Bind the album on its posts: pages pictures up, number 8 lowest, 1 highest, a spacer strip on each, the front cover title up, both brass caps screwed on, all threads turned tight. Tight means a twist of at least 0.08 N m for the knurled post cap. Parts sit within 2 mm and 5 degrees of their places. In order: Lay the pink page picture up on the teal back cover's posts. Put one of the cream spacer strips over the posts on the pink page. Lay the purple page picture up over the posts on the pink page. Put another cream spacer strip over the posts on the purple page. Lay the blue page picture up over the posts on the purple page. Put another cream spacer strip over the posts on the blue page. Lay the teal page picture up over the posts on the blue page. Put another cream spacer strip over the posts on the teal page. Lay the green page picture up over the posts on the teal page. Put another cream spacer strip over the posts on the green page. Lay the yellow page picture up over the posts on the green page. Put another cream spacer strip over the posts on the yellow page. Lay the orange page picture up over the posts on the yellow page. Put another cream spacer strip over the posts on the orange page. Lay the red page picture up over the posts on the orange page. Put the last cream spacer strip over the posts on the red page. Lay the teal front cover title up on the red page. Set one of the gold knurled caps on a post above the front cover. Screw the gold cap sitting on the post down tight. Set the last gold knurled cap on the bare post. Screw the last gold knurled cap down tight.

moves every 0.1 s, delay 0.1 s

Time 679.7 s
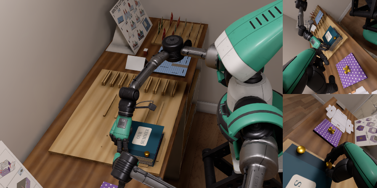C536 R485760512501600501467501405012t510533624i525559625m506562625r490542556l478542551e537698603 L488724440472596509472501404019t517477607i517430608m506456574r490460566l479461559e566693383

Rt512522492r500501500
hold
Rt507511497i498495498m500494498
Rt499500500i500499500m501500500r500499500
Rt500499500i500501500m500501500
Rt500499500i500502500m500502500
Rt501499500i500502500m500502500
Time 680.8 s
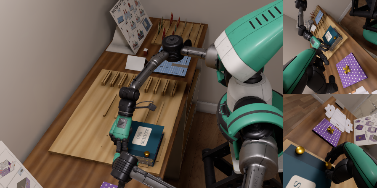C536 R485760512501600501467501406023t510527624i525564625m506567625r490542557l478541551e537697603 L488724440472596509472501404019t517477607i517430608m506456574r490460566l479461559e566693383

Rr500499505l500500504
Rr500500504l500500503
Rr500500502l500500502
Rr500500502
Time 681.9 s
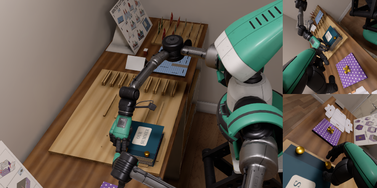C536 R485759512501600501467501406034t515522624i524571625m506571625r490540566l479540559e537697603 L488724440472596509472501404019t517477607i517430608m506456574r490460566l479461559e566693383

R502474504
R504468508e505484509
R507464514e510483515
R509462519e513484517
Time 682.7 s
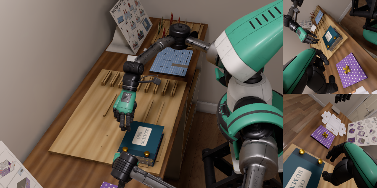C536 R489734522501600501467501406034t515522624i524571625m506571625r490540566l479539560e544687613 L488724440472596509472501404019t517477607i517430608m506456574r490460566l479461559e566693383

R503487507
hold
R500499501
hold
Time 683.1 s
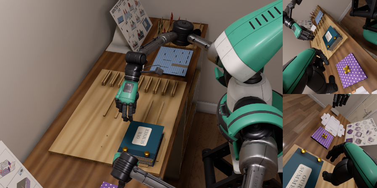C536 R491727525501600501467501406034t515522624i524571625m506571625r490540566l479539560e546685615 L488723440472595509472501404019t517477607i517430608m506456574r490460566l479461559e566693383

hold
hold
hold
hold
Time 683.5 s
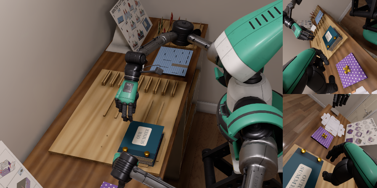C536 R491727525501600501467502406034t515522624i524571625m506571625r490540566l479539560e546685615 L488724440472596509472501404019t517477607i517430608m506456574r490460566l479461559e566693383

hold
hold
hold
hold
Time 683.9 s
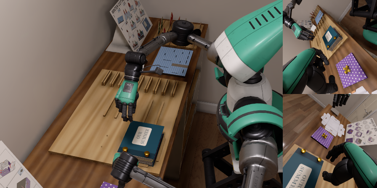C536 R491727525501600501467502406034t515522624i524571625m506571625r490540566l479539560e546685615 L488724440472596509472501404019t517477607i517430608m506456574r490460566l479461559e566693383

done
